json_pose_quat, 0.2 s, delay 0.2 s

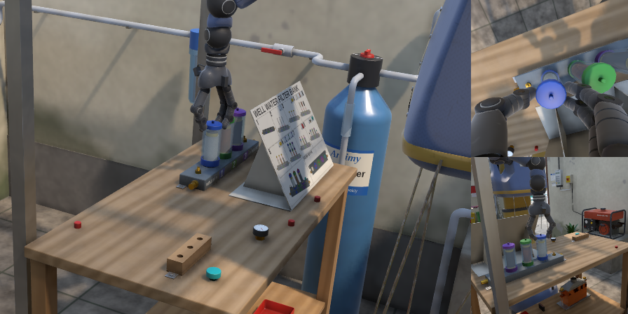R 801 -353 171, 0 0 -100, -37 -93 0, 49, tips 0 -35 176, 15 36 178, -15 37 178. Base. Camera -21 1427 798, 36 -87 -35, -91 -41 8
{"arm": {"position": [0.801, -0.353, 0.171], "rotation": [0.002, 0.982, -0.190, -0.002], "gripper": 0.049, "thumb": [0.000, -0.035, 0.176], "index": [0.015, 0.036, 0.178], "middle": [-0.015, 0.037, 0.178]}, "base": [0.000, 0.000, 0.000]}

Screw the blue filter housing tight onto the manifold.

{"arm": {"position": [0.802, -0.354, 0.171], "rotation": [0.003, 0.825, -0.565, 0.000], "gripper": 0.034, "thumb": [0.000, -0.017, 0.171], "index": [0.015, 0.021, 0.175], "middle": [-0.015, 0.021, 0.175]}}
